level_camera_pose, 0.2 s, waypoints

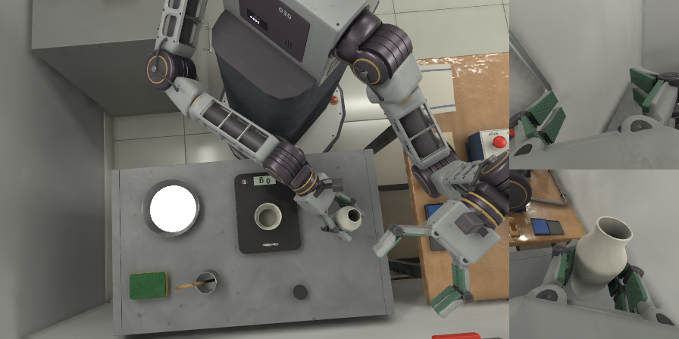R 204 950 35, 68 47 -56, -54 -19 -82, 56. L 229 643 -70, -69 22 -69, -70 1 71, 112. Camera 1071, -2 98 17, 100 2 0
R551737259568547444446481418056 L557661232431522431430501571112

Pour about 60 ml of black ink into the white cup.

R541733256569548446456467416047
